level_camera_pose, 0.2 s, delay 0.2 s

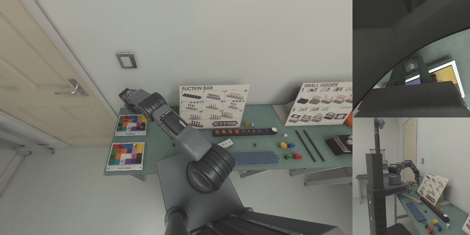R -296 761 556, 4 99 14, 95 0 -31, 30. Base. Camera 785, 0 84 54, 100 0 0
R426690389504599514595500469030 B500500500

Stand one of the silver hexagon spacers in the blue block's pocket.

R426690389504599513595500469000
